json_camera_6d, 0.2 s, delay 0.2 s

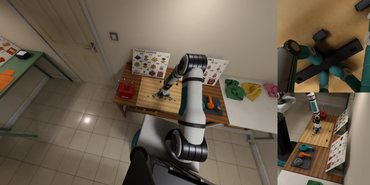R 272 29 1063, 0 47 88, 18 -87 46, 20, tips 0 -17 132, 106 -34 136, 10 15 133, -11 15 132, -105 -34 136. Base. Camera 963, 0 -47 -88
{"arm": {"position": [0.272, 0.029, 1.063], "rotation": [-0.983, -0.159, 0.088, 0.182, -0.868, 0.463], "gripper": 0.020, "thumb": [0.000, -0.017, 0.132], "index": [0.106, -0.034, 0.136], "middle": [0.010, 0.015, 0.133], "ring": [-0.011, 0.015, 0.132], "little": [-0.105, -0.034, 0.136]}, "base": [0.000, 0.000, 0.000]}

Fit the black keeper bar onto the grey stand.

{"arm": {"position": [0.277, 0.024, 1.053], "rotation": [-0.983, -0.159, 0.088, 0.182, -0.868, 0.461], "gripper": 0.006, "thumb": [0.000, -0.015, 0.130], "index": [0.102, -0.033, 0.139], "middle": [0.009, 0.011, 0.130], "ring": [-0.010, 0.012, 0.131], "little": [-0.102, -0.033, 0.138]}, "base": [0.000, 0.000, 0.000]}
